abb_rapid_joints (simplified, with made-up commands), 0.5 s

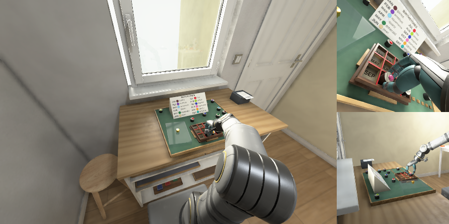R joints 22 -7 -20 126 33 29 -54, 381 -216 58, 2 -1 -100, 97 -25 2, 21, tips 13 21 104, 18 55 106, 3 53 105. Torso joints 385. Base. Camera 21 134 569, 75 -22 -63, -28 -96 0
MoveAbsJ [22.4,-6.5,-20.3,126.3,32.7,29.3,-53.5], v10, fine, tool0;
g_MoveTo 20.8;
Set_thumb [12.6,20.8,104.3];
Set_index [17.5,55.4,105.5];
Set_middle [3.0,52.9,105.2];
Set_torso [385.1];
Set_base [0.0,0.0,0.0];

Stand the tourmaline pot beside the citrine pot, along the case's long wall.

MoveAbsJ [22.2,-6.2,-20.5,126.6,33.4,28.8,-54.3], v10, fine, tool0;
g_MoveTo 24.6;
Set_thumb [12.4,18.4,104.3];
Set_index [17.9,57.6,105.6];
Set_middle [3.0,54.5,105.1];
